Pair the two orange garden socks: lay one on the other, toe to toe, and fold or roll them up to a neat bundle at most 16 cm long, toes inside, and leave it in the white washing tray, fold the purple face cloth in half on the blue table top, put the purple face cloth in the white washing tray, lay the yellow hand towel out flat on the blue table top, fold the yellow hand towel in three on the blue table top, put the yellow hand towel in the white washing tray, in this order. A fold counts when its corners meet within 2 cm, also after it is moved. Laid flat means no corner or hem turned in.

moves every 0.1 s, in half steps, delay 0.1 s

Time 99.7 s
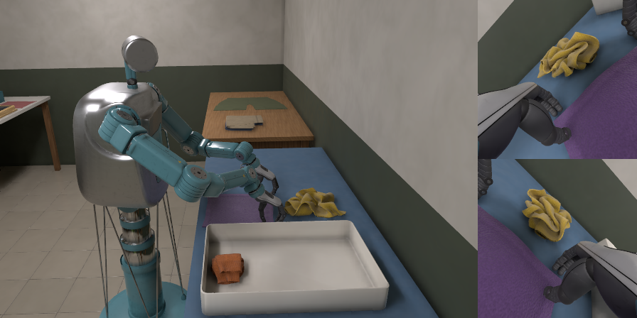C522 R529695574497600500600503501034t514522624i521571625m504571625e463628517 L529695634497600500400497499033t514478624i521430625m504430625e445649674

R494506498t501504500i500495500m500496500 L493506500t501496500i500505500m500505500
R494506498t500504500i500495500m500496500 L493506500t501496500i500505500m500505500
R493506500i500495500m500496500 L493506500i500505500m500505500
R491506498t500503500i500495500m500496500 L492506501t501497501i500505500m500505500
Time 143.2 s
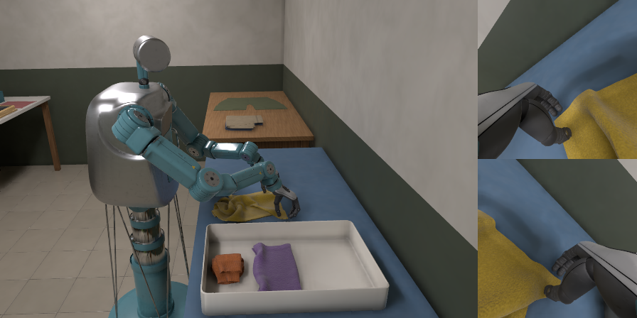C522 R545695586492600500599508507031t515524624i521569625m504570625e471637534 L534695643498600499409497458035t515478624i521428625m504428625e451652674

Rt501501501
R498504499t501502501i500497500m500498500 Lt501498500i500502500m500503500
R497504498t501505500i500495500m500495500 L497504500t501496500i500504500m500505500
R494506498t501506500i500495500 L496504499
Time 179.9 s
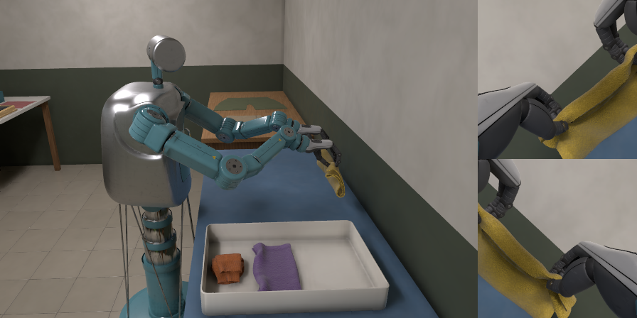C522 R588640584550587501587450502007t515535624i522557626m504557626e492625532 L587640628550587501413550498009t515466624i520442625m505442625e486632669

hold
R500502500
hold
hold
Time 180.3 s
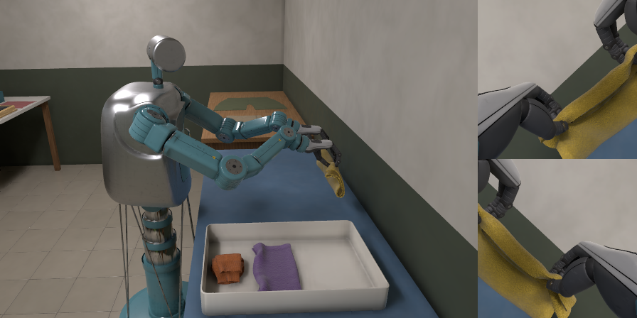C522 R588640584550587501587450502007t515535624i522557626m504557626e492625531 L587640627550587501413550498009t515466624i520442625m505442625e486632669

hold
hold
hold
B500497500
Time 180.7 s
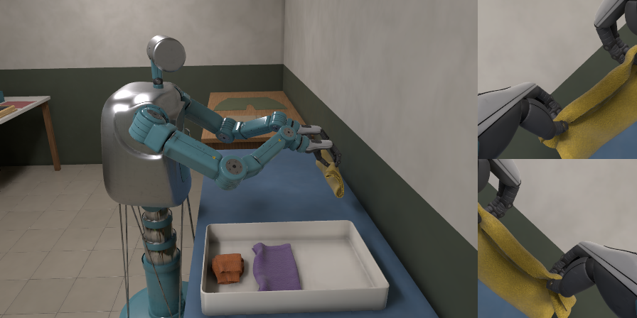C522 R588641584550587501587450502007t515535624i522557626m504557626e492625531 L587640628550587501413550498009t515466624i520442625m505442625e486632669

B499490500
R500500497 B499480500
B499470500
B499461500
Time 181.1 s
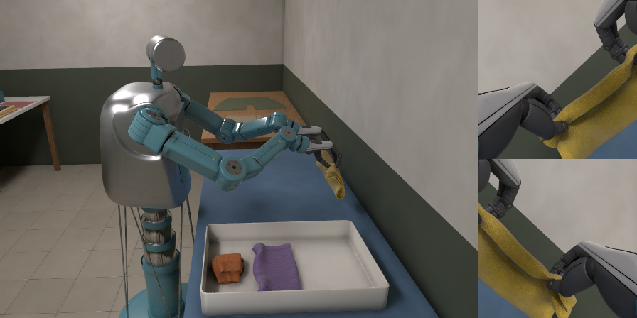C522 R588640580550587501587450502007t515535624i522557626m504557626e492625527 L587640624550587501413550498009t515466624i520442625m505442625e486632665

B498454499
B498447499
B497442500
B497437500
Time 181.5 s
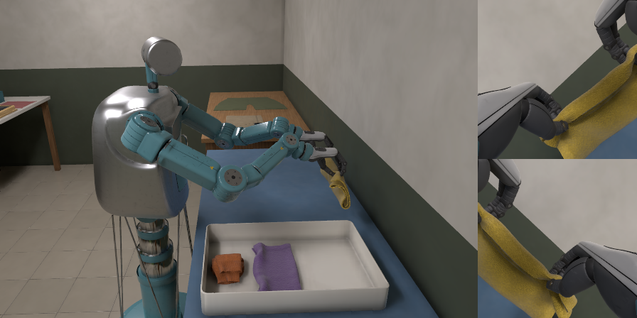C522 R588640560550587501587450502007t515535624i522557626m504557626e491625507 L587640603550587501413550498009t515466624i520442625m505442625e485632645

B497434499
B498433499
B498433500
B497434500
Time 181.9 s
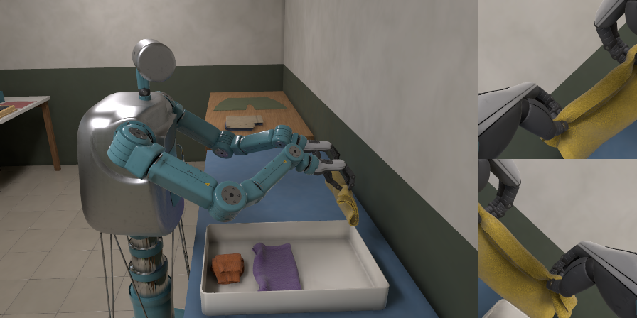C522 R587640530550587501587450501007t515535624i522557626m504557626e490625478 L586640574550587501413550498009t515466624i520442625m505442625e485632616

B497436500
B498439499
B498444499
B498451500
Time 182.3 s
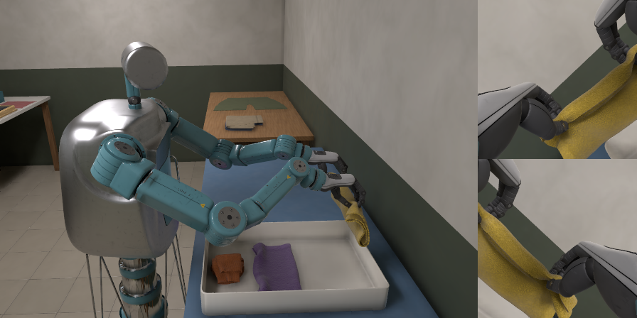C522 R586640501550587501587450501007t515535624i522557626m504557626e490625450 L585640545550587501413550498009t515466624i520442625m505442625e484632587

B498459500
B499466500
B499475500
B499484500
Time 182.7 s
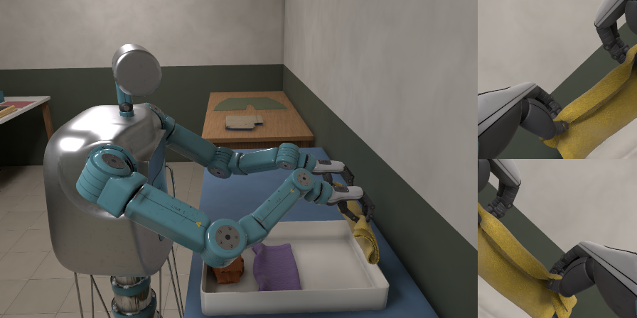C522 R586640482550587501587450501007t515535624i522557626m504557626e489625430 L585640526550587501413550498009t515466624i520442625m505442625e484632568

hold
hold
hold
hold
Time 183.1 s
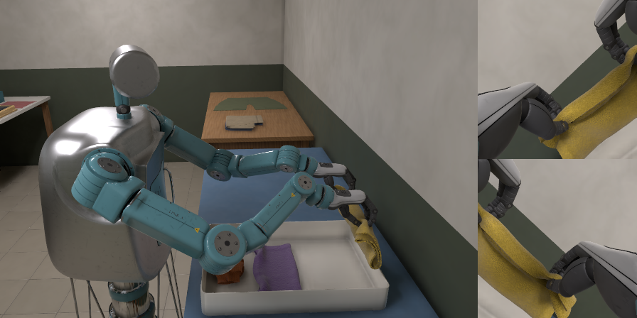C522 R586640478550587501587450501007t515535624i522557626m504557626e489625426 L585640522550587501413550498009t515466624i520442625m505442625e484632564

R500500497
hold
hold
hold
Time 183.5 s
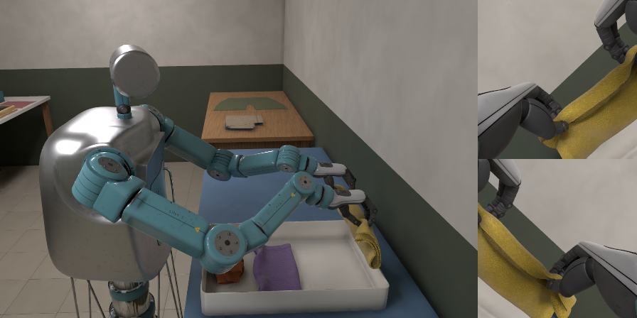C522 R586641478550587501587450501007t515535624i522557626m504557626e489625426 L585640522550587501413550498009t515466624i520442625m505442625e484632564

R510524500500500497500 L510524500500500497500
R520552500500500493500 L519552502500500493500
R526574502499500492500 L526576502500500493500
R526582505500500493500 L526586502500500493500
